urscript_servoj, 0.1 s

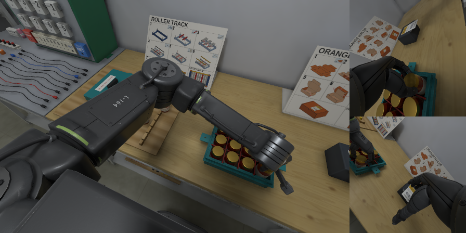R joints 46 122 -54 128 109 -37 -6, 356 -423 243, 0 0 -100, 97 25 0, 81, tips 13 -10 103, 18 89 104, 3 90 105, -11 90 102, -24 88 86. L joints 84 -1 -105 99 45 -61 71, 405 -184 92, 2 1 -100, -70 71 0, 33, tips 13 -14 105, 20 -60 105, 5 -61 106, -9 -36 47, -18 -35 42. Torso joints 722. Base. Head 23 52. Camera 122 26 586, 56 24 -79, 39 -92 0
servoj([0.8026, 2.1231, -0.9483, 2.2287, 1.8969, -0.6493, -0.1039]) # right
rq_move(0) # right
set_thumb([0.013, -0.010, 0.103]) # right
set_index([0.018, 0.089, 0.104]) # right
set_middle([0.003, 0.090, 0.105]) # right
set_ring([-0.011, 0.090, 0.102]) # right
set_little([-0.024, 0.088, 0.086]) # right
servoj([1.4606, -0.0198, -1.8296, 1.7348, 0.7799, -1.0563, 1.2318]) # left
rq_move(149) # left
set_thumb([0.013, -0.014, 0.105]) # left
set_index([0.020, -0.060, 0.105]) # left
set_middle([0.005, -0.061, 0.106]) # left
set_ring([-0.009, -0.036, 0.047]) # left
set_little([-0.018, -0.035, 0.042]) # left
set_torso([0.722])
set_base([0.000, 0.000, 0.0000])
set_head([0.3990, 0.9090])

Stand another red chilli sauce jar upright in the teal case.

servoj([0.8024, 2.1231, -0.9496, 2.2292, 1.8962, -0.6481, -0.1039]) # right
servoj([1.4160, -0.0221, -1.8505, 1.7126, 0.7312, -1.0421, 1.2362]) # left
rq_move(196) # left
set_thumb([0.013, -0.036, 0.099]) # left
set_index([0.019, -0.049, 0.103]) # left
set_middle([0.005, -0.050, 0.102]) # left
set_ring([-0.009, -0.037, 0.047]) # left
set_base([0.000, 0.000, -0.0002])
